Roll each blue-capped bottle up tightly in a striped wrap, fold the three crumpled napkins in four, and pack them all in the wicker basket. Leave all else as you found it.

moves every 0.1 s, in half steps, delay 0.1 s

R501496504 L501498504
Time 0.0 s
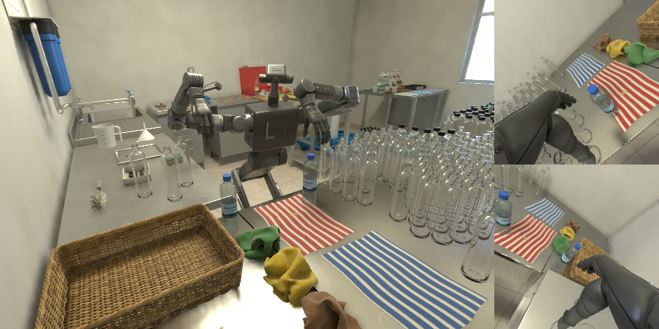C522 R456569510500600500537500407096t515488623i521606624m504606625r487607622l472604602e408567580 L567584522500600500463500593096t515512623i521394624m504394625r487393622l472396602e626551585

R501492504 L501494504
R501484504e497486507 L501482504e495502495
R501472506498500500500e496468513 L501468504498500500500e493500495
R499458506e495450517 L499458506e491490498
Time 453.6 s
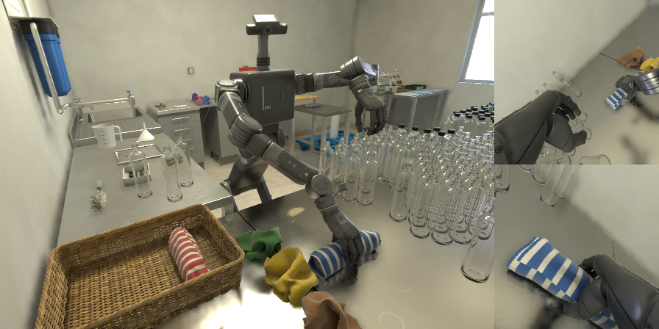C522 R572645415504600494554493416053t515511625i521580626m504579626r488579622l473580610e495558467 L599562470500600500463500593031t515476624i521430625m504430625r487430622l472428610e633524560

Ri500499499m500494499r500494500l500496500
Rt500511499i500494499m500496499r500497499l500495500
Rt501526497i500488498m500494498r500496499
Rt502536493i500483497m500492497r500495499
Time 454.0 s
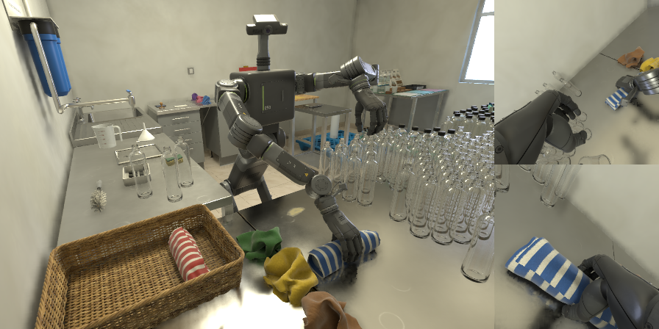C522 R572645415504600494554493416053t516507625i521576625m504574626r487574622l472575609e495558467 L599562470500600500463500593031t515476624i521430625m504430625r487430622l472428610e633524560

Ri500482496m500491497r500495499l500496500
Rt501535493m500490497
Ri500480496m500489497l501498500
Rl501498500
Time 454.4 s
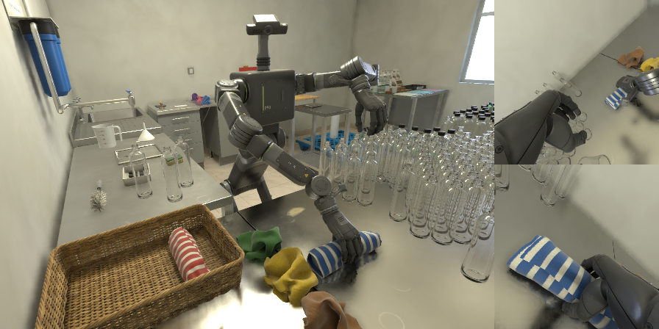C522 R572646414504600494554493416049t518512624i521576625m504574625r487573622l472574609e495558467 L599562470500600500463500593031t515476624i521430625m504430625r487430622l472428610e633524560

Rm500489497
Rt500534492
hold
hold
Rm500488497
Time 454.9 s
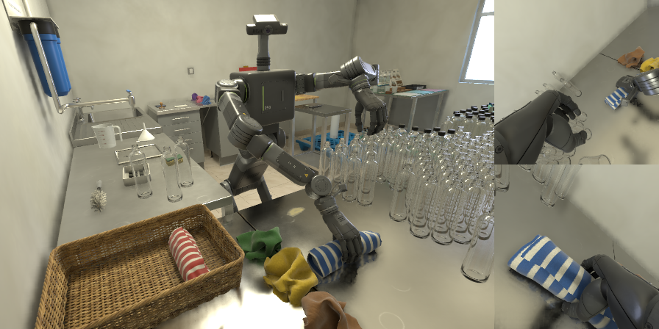C522 R572645414504600494553493416048t518512624i521576625m504574625r487573622l472574609e495558467 L599562470500600500462500593031t515476624i521430625m504430625r487430622l472428610e633524560

hold
hold
R499484504i500479496
R501474504t499534493
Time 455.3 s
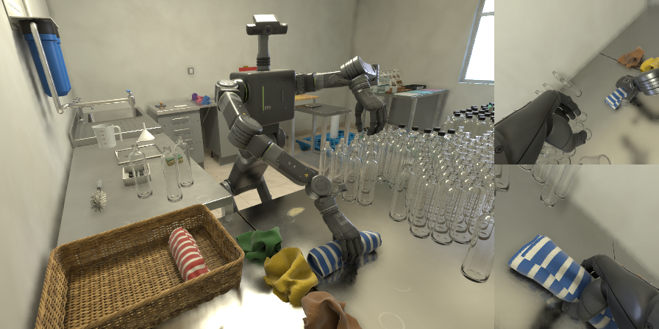C522 R572645414504600494554493416048t518512624i521576626m504574626r487573622l472574609e495558467 L599562470500600500462500593031t515476624i521430625m504430625r487430622l472428610e633524560

R503464505
R504462507i500479495
R504454507t500535492
R503454505500500502500e498472492
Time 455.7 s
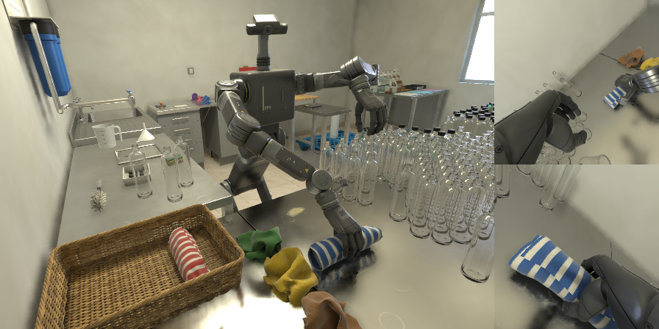C522 R573640415504600494554493416048t518512624i521576626m504574626r487573622l472574609e493556466 L599562470500600500463500593031t515476624i521430625m504430625r487430622l472428610e633524560

R501462506e501476494
R501470506e501482496
R499480506e500492498
R501486504e504496499
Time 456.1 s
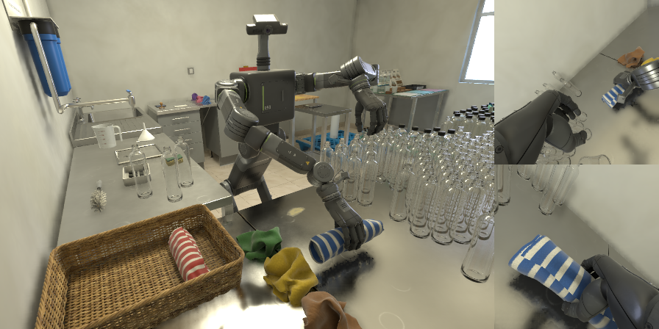C522 R573634415504600494553493416048t518512624i521576626m504574626r487573622l472574609e492551465 L599562470500600500462500593031t515476624i521430625m504430625r487430622l472428610e633524560

Re506500499
hold
hold
hold
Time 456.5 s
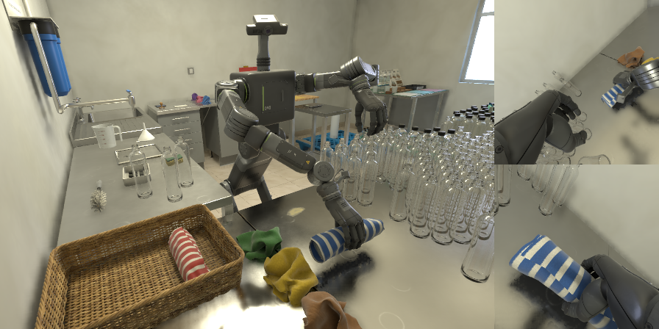C522 R573634416504600494554493416048t519512624i521576626m504574626r487573622l472574609e492551465 L599562470500600500462500593031t515476624i521430625m504430625r487430622l472428610e633524560

hold
hold
hold
hold
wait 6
